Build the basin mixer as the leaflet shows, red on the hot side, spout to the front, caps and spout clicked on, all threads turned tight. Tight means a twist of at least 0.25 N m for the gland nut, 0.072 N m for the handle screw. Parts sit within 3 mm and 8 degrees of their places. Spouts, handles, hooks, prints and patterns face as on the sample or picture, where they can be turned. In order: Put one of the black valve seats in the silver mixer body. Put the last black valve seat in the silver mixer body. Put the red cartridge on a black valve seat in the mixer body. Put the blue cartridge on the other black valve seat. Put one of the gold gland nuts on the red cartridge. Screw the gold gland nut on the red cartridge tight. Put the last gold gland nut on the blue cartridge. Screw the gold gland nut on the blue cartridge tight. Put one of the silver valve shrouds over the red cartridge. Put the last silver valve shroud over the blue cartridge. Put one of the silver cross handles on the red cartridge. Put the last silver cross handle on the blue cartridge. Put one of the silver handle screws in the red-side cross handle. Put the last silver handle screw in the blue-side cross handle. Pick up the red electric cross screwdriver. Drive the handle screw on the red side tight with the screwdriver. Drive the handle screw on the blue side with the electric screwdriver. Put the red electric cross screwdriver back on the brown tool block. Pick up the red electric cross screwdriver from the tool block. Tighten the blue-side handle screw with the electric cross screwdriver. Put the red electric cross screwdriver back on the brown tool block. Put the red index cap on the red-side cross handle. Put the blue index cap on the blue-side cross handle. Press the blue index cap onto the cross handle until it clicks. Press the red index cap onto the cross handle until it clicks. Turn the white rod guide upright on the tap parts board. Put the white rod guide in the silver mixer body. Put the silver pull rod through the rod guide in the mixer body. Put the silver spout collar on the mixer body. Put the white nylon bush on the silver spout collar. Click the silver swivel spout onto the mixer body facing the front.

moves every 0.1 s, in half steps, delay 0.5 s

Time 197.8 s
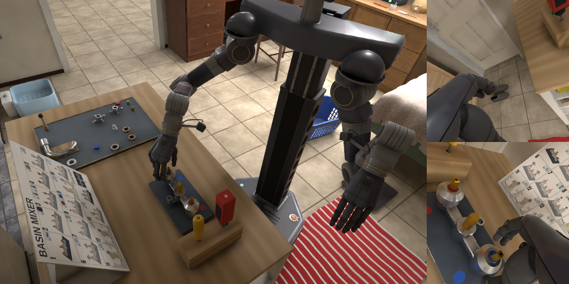C543 R467688413501600500456501410058t515510624i524583626m507583625r490540566l479539560e474668509 L596670362500600500564500577096t515512623i521394624m504394625r487393622l472396602e633686410

R427492576500520500500t500500501i500496500m500497501l500500501e515502550
R427500576502522500500t500509499i499496499m500496499r500500499l500500499e517504547
R425500576502522500500t501522495i499490498m499491497r500500497l500500498e516502544
R427500576500522500500t500503500i500498500m500498500r499500500l501500500e517500539
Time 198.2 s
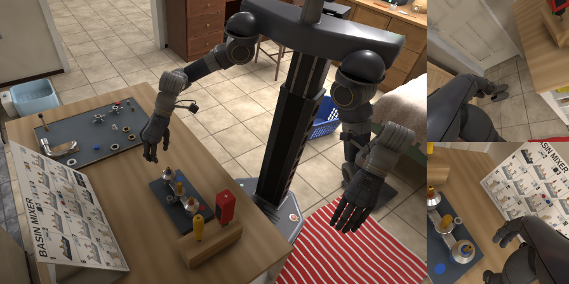C543 R459675421501600500448500415041t515521624i524577625m506577624r490540565l478539559e470663511 L596670362500600500564500577096t515512623i521394624m504394625r487393622l472396602e633686410

R427500576500524500500t500492501i501503501m500502501r500500501l500500501e516500535
R427500578500524502500e513498532
R427498576500524502500e509494529
R429498575500524502500e505492523
